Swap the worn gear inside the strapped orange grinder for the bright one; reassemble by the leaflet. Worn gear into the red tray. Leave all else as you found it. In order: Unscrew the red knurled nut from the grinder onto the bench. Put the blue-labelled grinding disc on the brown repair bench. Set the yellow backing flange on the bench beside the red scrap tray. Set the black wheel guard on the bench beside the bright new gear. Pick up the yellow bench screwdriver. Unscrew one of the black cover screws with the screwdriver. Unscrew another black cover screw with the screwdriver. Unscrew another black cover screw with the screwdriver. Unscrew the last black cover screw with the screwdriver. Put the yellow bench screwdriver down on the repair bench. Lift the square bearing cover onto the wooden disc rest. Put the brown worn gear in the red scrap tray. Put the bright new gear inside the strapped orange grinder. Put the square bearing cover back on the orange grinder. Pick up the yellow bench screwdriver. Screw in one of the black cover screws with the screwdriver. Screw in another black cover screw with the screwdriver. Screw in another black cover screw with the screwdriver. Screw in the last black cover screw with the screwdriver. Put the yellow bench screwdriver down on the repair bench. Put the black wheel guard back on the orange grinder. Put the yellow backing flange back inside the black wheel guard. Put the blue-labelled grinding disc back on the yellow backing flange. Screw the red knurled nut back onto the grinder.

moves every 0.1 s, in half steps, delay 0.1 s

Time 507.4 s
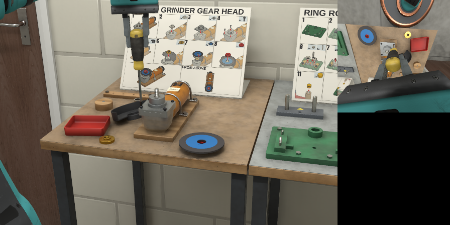C522 R479567536501600500402501479031

R500502500500360502500
R499502497499360502500
R500502497499360502500
R499502499501362501500
R499502498501362502500
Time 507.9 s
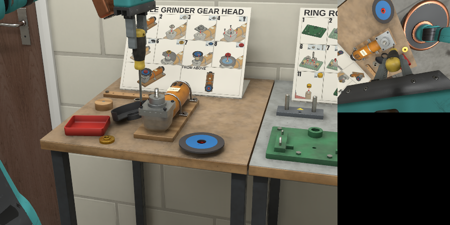C522 R479567536501600500469500405031

R499502498501368502500
R500502498500406500500
hold
hold
R501502498499496502500
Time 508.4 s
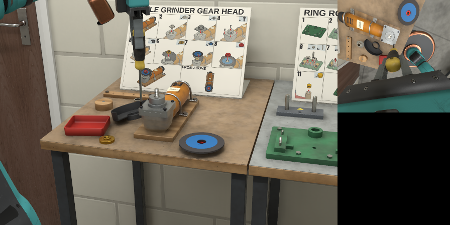C522 R479567536501600500529500404031

hold
hold
R499492498500498500500
R498484499500506500500
R498484499500544500500
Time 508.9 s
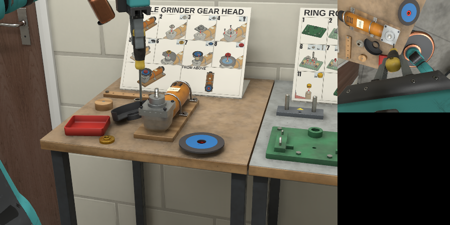C522 R479566536500600500529500404031

R499490502500590500500
R501496504500620500500
R504496506500628500500
R503496510502630500500
R504496511502630499500
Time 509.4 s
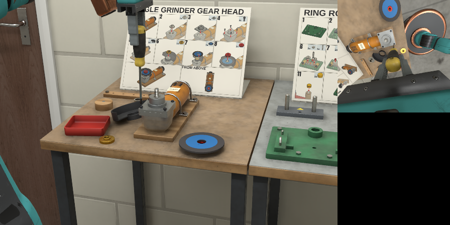C522 R480565538500600499450499413031

R505498516502630499500
R506498516500630500500
R507498518500630500500
R506498519500630500500
R506498518500630500500
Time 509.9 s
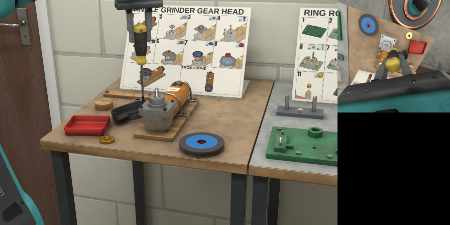C522 R481565542500600499400500495031

R507498520502630500500
R507498521502630498500
R507498521499630498500
R507498519500630500500
R505498517500630500500
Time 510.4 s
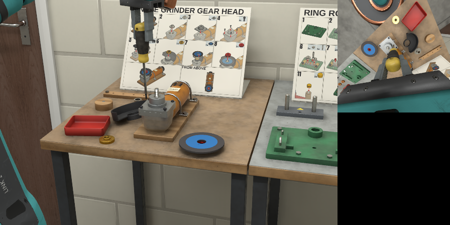C522 R483565547500600500441500581031

R504498518500630500500
R503498517500630500500
R504498515500630500500
R504496512500632500500
R503496508500634500500
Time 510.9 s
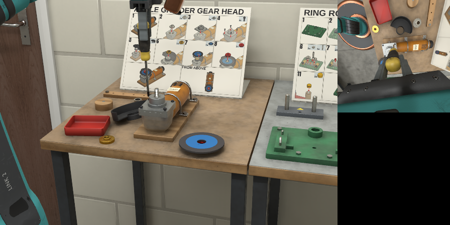C522 R484565551500600500535500594031

R502496506500636500500
R499498503500636500500
R499498501499636501500
R498498499499636502500
R499498497500638500500
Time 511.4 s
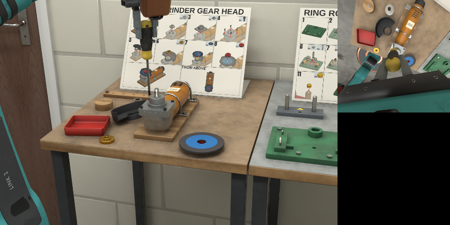C522 R484565552500600500598500518031

R498502498500624500500
R500512498500582500500
R500520498500524500500
R499516498500456500500
R499508496500404500500
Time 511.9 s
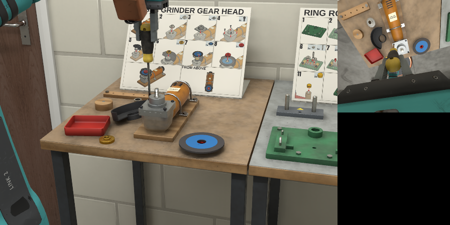C522 R484568552500600500596500472031

R499502498500374500500
R500502498500364500500
R500502498500362500500
R499502498500362500500
R498502499500362500500
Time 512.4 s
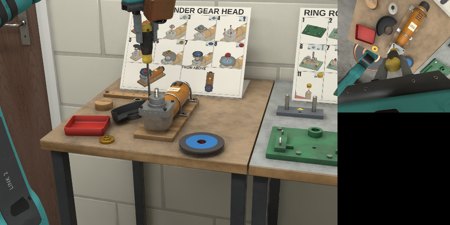C522 R484568552500600500577500564031

R498502499500362500500
R499502498500362500500
R499502498501362502500
R500502498502360501500
R500502498502360502500
